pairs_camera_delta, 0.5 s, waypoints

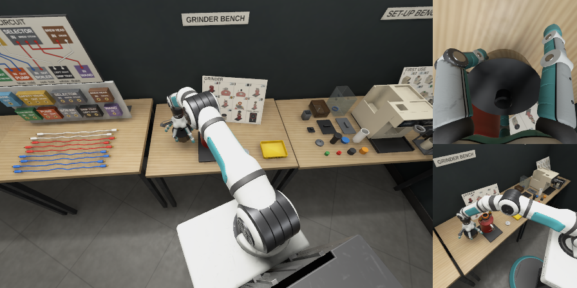R -206 -71 1144, 0 58 81, 44 -73 52, 105, tips 0 -63 147, 97 -31 142, 35 47 147, -35 48 147, -93 -30 144. Base. Camera 1007, 0 -58 -82

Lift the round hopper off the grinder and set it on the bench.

position x=+1 y=+18 z=+26 rotation rx=+0.5 ry=+0.1 rz=+0.0 grip=-15 thumb thumb_x=+0 thumb_y=+6 thumb_z=+0 index index_x=+0 index_y=+0 index_z=+0 middle middle_x=-3 middle_y=-5 middle_z=+0 ring ring_x=+3 ring_y=-5 ring_z=+0 little little_x=+1 little_y=+0 little_z=+1 | base forward=+0 left=+0 turn_left=+0.0
